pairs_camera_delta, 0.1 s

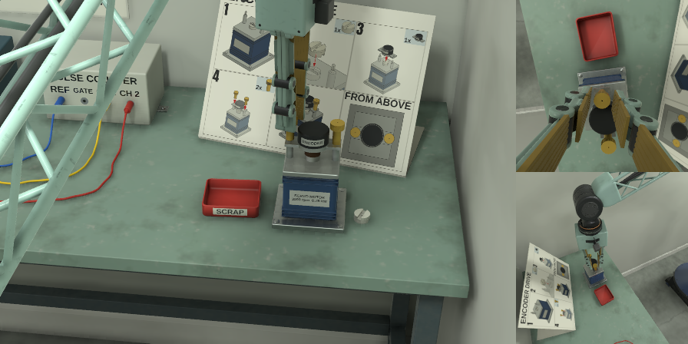R 54 -100 1418, 0 83 55, 38 -51 77, 33. Base. Camera 909, 0 -83 -56

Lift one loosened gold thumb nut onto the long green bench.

rotation rx=+0.5 ry=+17.0 rz=+11.5 | base forward=+0 left=+0 turn_left=+0.0
